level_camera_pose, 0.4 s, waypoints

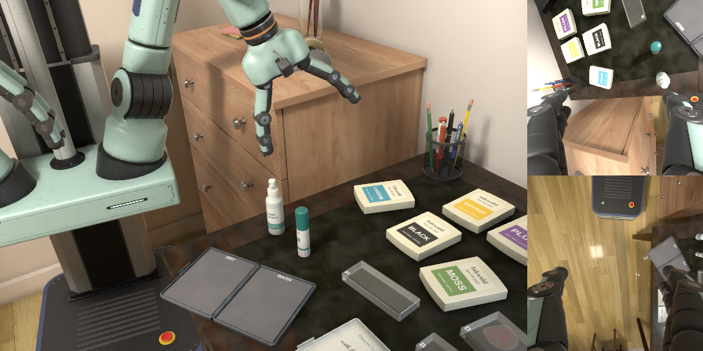R -397 249 561, 0 100 0, 95 0 30, 152, tips 0 -92 177, 15 90 178, -15 90 178. L 48 357 801, 38 92 12, -88 40 -28, 152, tips 0 92 177, 15 -91 178, -15 -91 178. Camera 589, -5 51 86, 100 9 0
R401562390500600500595500530152t500500500i500500500m500500500 L512589450538592512412540472152t500500500i500500500m500500500

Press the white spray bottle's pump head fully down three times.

L512592450539591512413541472152
